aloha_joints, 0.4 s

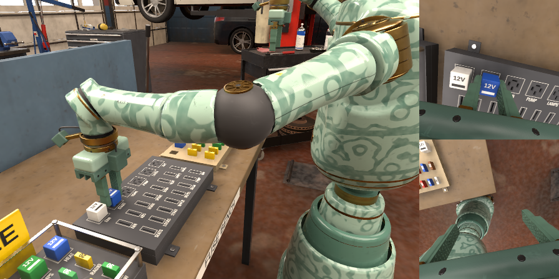R joints 141 61 -101 132 -98 118 -149, 329 -242 300, 0 0 -100, 0 -100 0, 110. L joints 79 57 -72 69 113 -105 44, 548 463 62, 0 0 -100, 0 -100 0, 27. Torso joints 290. Base. Camera 172 838 427, 33 -84 -43, -93 -36 -1
[1.378, 0.994, -1.256, 1.205, 1.967, -1.839, 0.767, 0.24, 2.466, 1.068, -1.766, 2.304, -1.707, 2.065, -2.608, 1.00, 0.290, 0.000, 0.000, 0.000]

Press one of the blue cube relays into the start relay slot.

[1.373, 0.989, -1.257, 1.197, 1.968, -1.836, 0.760, 0.00, 2.468, 1.067, -1.766, 2.299, -1.707, 2.068, -2.612, 1.00, 0.289, 0.000, 0.000, -0.001]
